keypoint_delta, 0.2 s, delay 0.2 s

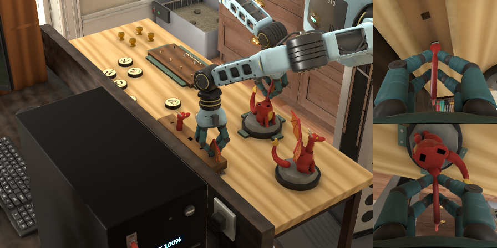R 265 1047 1677, 8 98 18, -78 -5 62, 2, tips 19 -8 129, 19 10 129, -19 7 130, -19 -6 130. L 71 1101 1444, 6 98 -20, 96 0 28, 2, tips 18 9 130, 19 -9 130, -19 -7 131, -19 6 130. Base. Camera 1931, 0 57 82, 100 1 0

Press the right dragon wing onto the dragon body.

R500498500496501502503501497t500531476i500456458m500456455r500543455 L499480500497501498506501501t501476485i500537472m500536471r500465472 B500500500
